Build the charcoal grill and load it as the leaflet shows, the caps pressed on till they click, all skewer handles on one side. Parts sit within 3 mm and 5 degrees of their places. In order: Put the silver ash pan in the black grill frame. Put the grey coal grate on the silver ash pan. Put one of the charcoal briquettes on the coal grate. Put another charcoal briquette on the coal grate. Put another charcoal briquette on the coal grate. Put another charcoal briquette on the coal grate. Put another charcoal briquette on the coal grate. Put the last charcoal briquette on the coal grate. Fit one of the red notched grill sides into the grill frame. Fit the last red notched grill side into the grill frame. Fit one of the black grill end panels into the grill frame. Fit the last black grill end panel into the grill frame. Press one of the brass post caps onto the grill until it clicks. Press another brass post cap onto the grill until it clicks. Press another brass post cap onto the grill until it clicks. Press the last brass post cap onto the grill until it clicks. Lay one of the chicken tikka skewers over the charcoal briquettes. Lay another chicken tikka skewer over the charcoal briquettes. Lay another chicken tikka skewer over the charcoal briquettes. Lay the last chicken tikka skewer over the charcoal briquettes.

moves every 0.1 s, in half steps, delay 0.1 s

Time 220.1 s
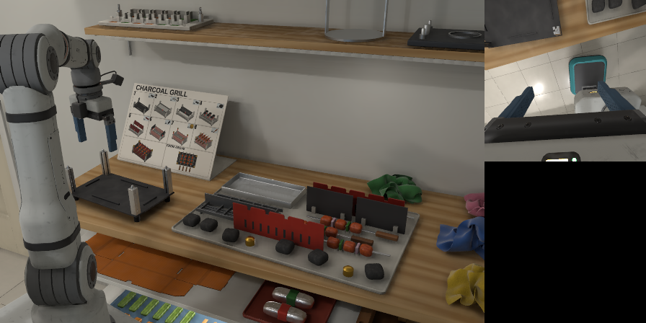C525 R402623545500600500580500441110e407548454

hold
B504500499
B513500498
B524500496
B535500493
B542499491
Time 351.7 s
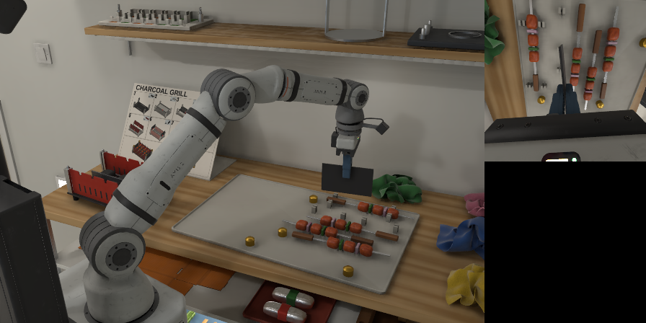C525 R564656559500600501466501406003e487578510

R386486536500476500500
R386486536500478502500
R386486538500478502500
R388488538500476500500
R386488538500476500500
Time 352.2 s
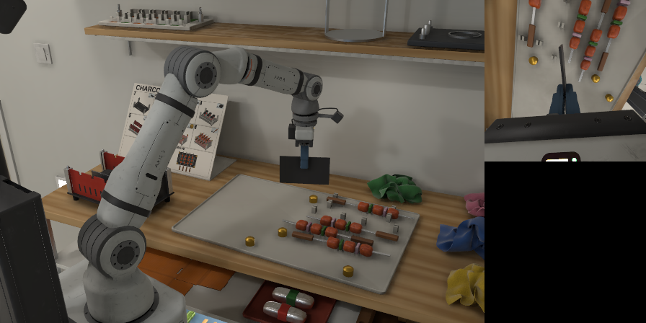C525 R535652568500600501485501401003e469566509

R386488536500476502500
R388486536500476502500
R388486536500476500500
R386486536500478500500
R386488536500478502500
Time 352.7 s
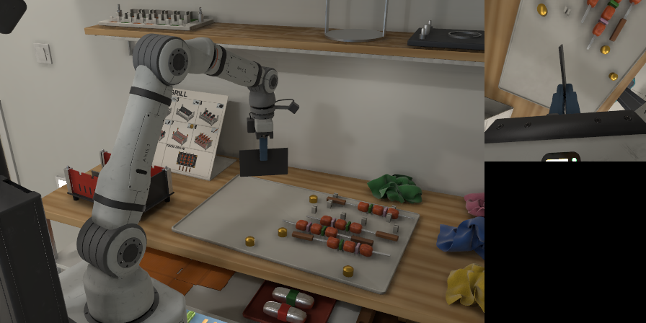C525 R507650577500600501507501400003e454559508

R388488538500476502500
R386488538500476502500
R386486538500476500500
R386488536500478500500
R388488536500478502500
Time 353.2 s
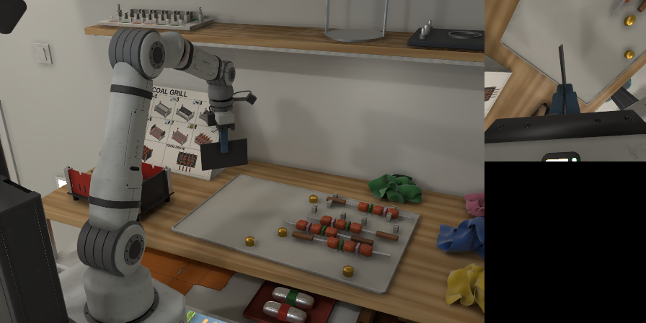C525 R478647587500600500527500404003e442556507

R386490536500476502500
R386490536500476502500
R386492536500476500500
R386494536500478500500
R386494536500478502500
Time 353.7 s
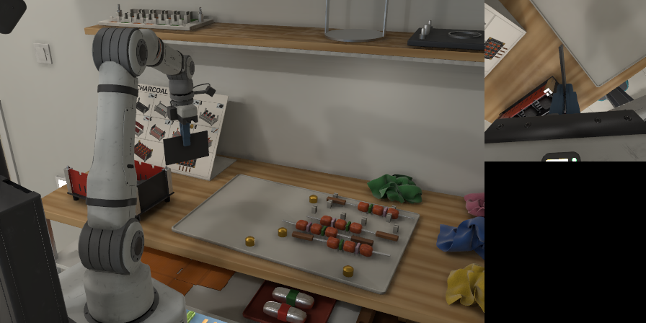C525 R450644596500600500546500411003e433555510

R386494536500476502500
R386496536500476502500
R386498536500476500500
R386498538500478500500
R386500538500476502500
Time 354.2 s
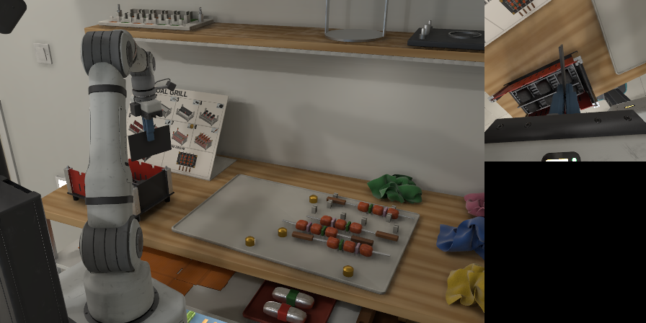C525 R421643605500600500563500422003e424558516

R386502536500476502500
R386502536500476502500
R386502536500478500500
R388504536500478500500
R388508536500482500500
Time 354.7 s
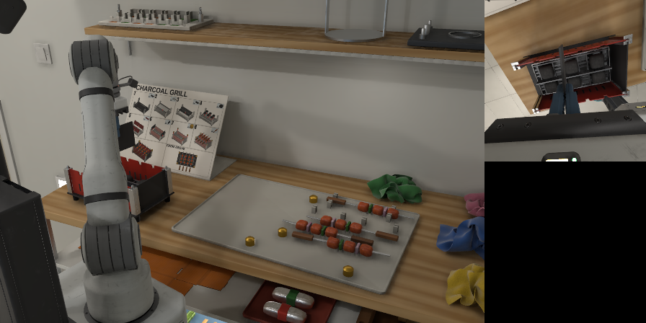C525 R395644613499600499576500435003e413565526

R392508533502486502500
R409512529502490502500
R432514522
R460522514
R481524507
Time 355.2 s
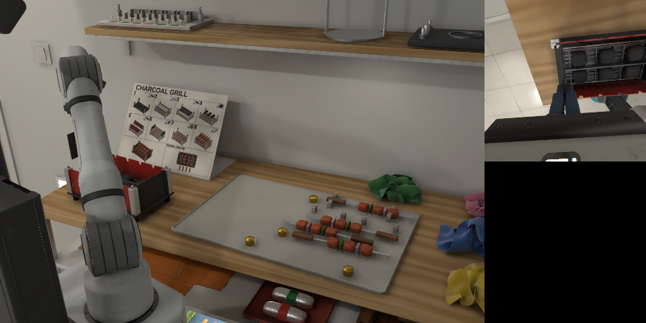C525 R368647622500600500584500446003e401576536

R494518501
hold
hold
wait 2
R500502500500498500500
R500508500
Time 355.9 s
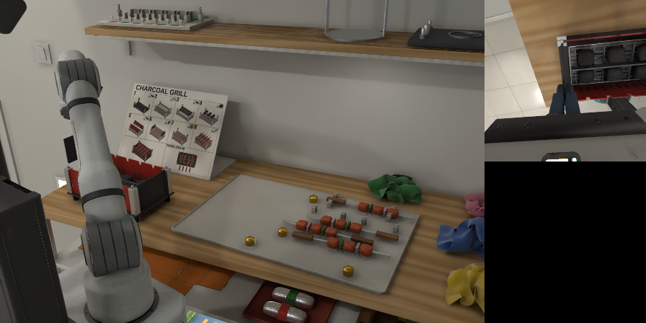C525 R366650623499600500584501446003e399577537

R500512500
R502512500500500498500
R500512500
R500512500
R500512500
